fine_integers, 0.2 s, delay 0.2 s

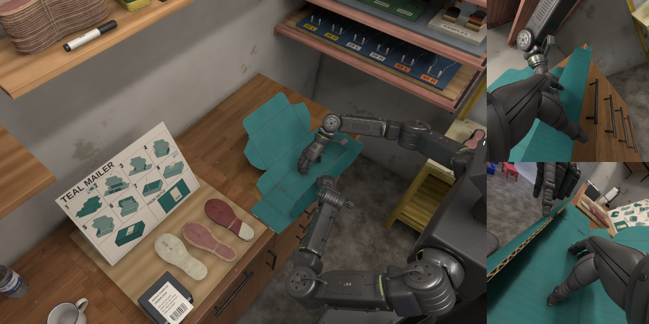R 563 -153 922, -7 5 -100, 11 99 4, 81, tips 13 -11 103, 18 89 104, 5 91 105, -11 90 102, -24 88 86. L 454 -74 956, 14 -22 -96, -50 82 -26, 63, tips 13 11 103, 10 -94 101, 5 -37 62, -8 -34 55, -18 -33 50. Base. Camera 221 696 2082, 39 -47 -79, -76 -65 1
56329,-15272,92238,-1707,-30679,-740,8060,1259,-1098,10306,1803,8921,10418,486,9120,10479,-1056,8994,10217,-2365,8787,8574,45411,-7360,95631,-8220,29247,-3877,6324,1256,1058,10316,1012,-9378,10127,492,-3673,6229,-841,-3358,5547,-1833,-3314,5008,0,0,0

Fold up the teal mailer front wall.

56011,-15439,90692,-1602,-30513,-752,7340,1491,-538,10503,1815,8957,10449,626,8411,10677,-1056,8989,10218,-2368,8783,8577,41225,120,95808,-7315,30101,-2147,6138,1307,1093,10275,1111,-8864,10316,493,-3673,6220,-845,-3358,5537,-1789,-3236,5080,-1,1,0
